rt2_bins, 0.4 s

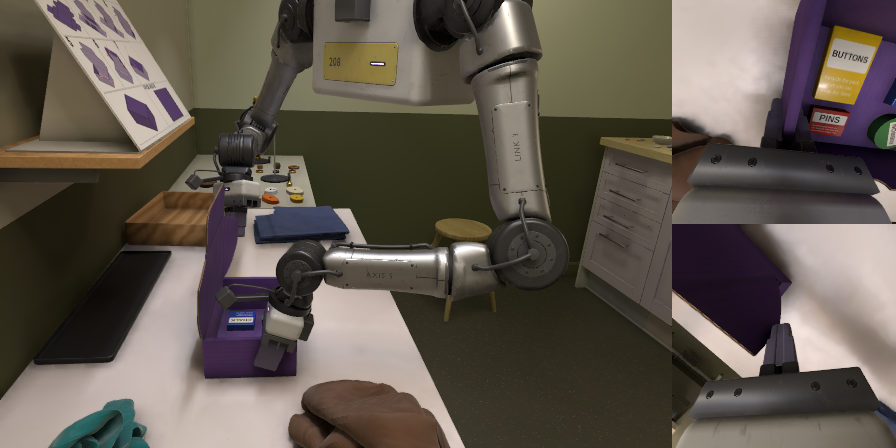R 269 -160 153, 22 32 -92, 32 -92 -24, 0. L 362 124 36, 29 -18 -94, -55 -84 -1, 9. Base. Camera 703 710 507, -60 -73 -33, -78 62 4

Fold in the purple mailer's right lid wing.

0 126 165 128 118 105 84 255 128 128 128 128 128 128 237 128 128 128
